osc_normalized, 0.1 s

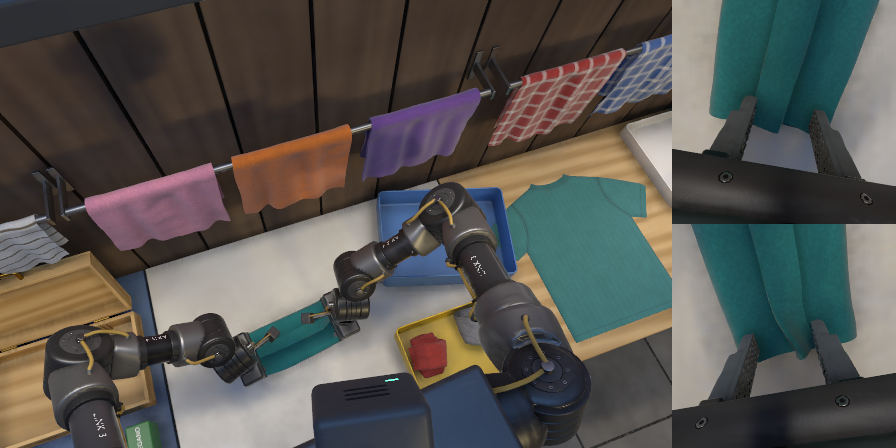R 387 -99 36, 11 15 -98, 99 6 12, 49. L 377 110 37, 13 -13 -98, -99 -6 -12, 49. Camera 111 17 1284, 38 -17 -91, -39 -92 0

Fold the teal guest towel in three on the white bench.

[0.012, 0.001, 0.011, -0.017, 0.067, 0.000, -0.13, 0.008, 0.002, 0.011, 0.018, 0.062, -0.002, -0.13]
